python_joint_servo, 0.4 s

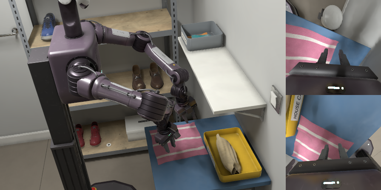R joints 84 38 -126 107 -46 -23 27, 408 -149 70, 16 6 -98, -80 -58 -17, 32. L joints 69 12 -101 67 -61 -28 70, 552 51 64, 28 8 -96, 91 30 29, 37. Torso joints 856. Base. Camera 240 -1318 1207, 4 82 -57, 99 -12 -9
right.servo_j([1.465, 0.660, -2.193, 1.873, -0.795, -0.401, 0.479])
right.gripper.move(0.032)
left.servo_j([1.206, 0.213, -1.757, 1.164, -1.071, -0.497, 1.220])
left.gripper.move(0.037)
torso.move(0.856)
base.move(0.000, 0.000, 0.000)

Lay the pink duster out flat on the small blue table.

right.servo_j([1.429, 0.622, -2.182, 1.936, -0.857, -0.467, 0.309])
left.servo_j([1.149, 0.181, -1.665, 1.105, -1.076, -0.540, 1.448])
torso.move(0.857)
